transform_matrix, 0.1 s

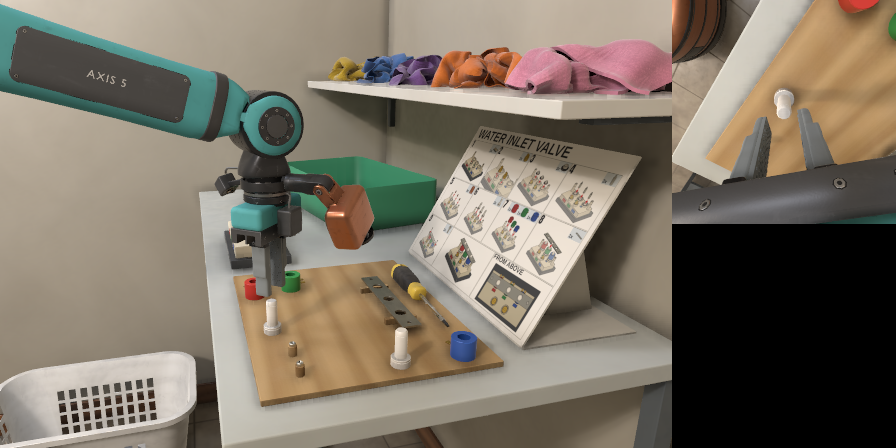R 632 -54 87, 0 0 -100, 86 52 0, 28. Camera 323 -680 376, 54 80 -28, 83 -56 -1
matrix: -0.518 0.855 -0.001 0.632 0.855 0.518 -0.001 -0.054 -0.001 -0.002 -1.000 0.087; gripper: 0.028

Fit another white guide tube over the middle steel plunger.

matrix: -0.518 0.855 0.000 0.632 0.855 0.518 -0.001 -0.054 -0.001 0.000 -1.000 0.082
